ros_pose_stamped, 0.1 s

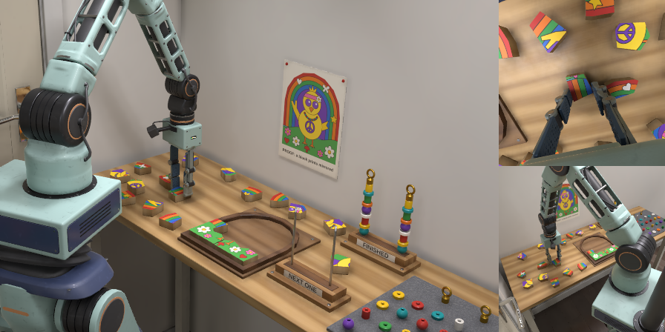R 474 -70 36, 0 0 -100, 46 89 0, 42. Base. Camera -1116 -807 848, 87 30 -39, 34 -94 4
pose: {position: {x: 0.4742, y: -0.0704, z: 0.0356}, orientation: {x: 0.235, y: 0.972, z: 0.002, w: 0.001}}
gripper: {position: 0.0418}
base: {forward: 0.0000, left: 0.0000, turn_left: 0.000}

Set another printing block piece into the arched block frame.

pose: {position: {x: 0.4742, y: -0.0704, z: 0.0446}, orientation: {x: 0.235, y: 0.972, z: 0.002, w: 0.001}}
gripper: {position: 0.0370}
base: {forward: -0.0001, left: 0.0001, turn_left: 0.000}
